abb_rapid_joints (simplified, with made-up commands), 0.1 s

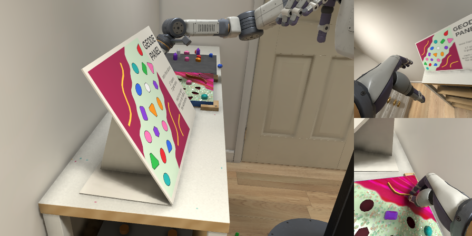R joints 10 59 -8 89 70 -52 -15, 554 -470 890, 8 3 -100, 96 25 8, 0, tips 15 40 125, 16 55 126, 6 45 63, -10 43 56, -22 42 51. L joints 125 17 -97 143 -113 99 -54, 381 22 1162, 34 0 -94, -94 -2 -34, 96, tips 15 12 123, 21 -106 124, 4 -106 125, -13 -107 122, -28 -104 102. Torso joints 739. Base. Camera 832 470 1257, -34 -82 -45, -93 37 2
T_ROB_R: MoveAbsJ [10.2,59.2,-7.7,88.9,69.6,-52.2,-14.6], v10, fine, tool0;
T_ROB_R: g_MoveTo 0.0;
T_ROB_R: Set_thumb [15.0,39.8,124.7];
T_ROB_R: Set_index [16.1,54.5,126.0];
T_ROB_R: Set_middle [6.2,44.9,62.9];
T_ROB_R: Set_ring [-10.0,43.0,55.6];
T_ROB_R: Set_little [-21.8,41.6,51.0];
T_ROB_L: MoveAbsJ [125.5,16.6,-97.0,142.6,-112.6,99.3,-53.6], v10, fine, tool0;
T_ROB_L: g_MoveTo 96.0;
T_ROB_L: Set_thumb [15.0,12.0,123.1];
T_ROB_L: Set_index [21.1,-105.7,124.2];
T_ROB_L: Set_middle [4.0,-106.2,125.3];
T_ROB_L: Set_ring [-12.5,-106.9,121.5];
T_ROB_L: Set_little [-28.2,-104.4,102.2];
Set_torso [739.4];
Set_base [0.0,0.0,0.0];

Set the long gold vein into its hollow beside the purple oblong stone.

T_ROB_R: MoveAbsJ [10.2,59.2,-7.7,89.0,69.7,-52.2,-14.5], v10, fine, tool0;
T_ROB_R: g_MoveTo 0.8;
T_ROB_R: Set_thumb [14.9,34.3,124.2];
T_ROB_R: Set_index [15.7,59.9,125.4];
T_ROB_R: Set_middle [6.2,44.9,63.9];
T_ROB_R: Set_ring [-10.0,42.7,56.4];
T_ROB_R: Set_little [-21.2,41.0,51.2];
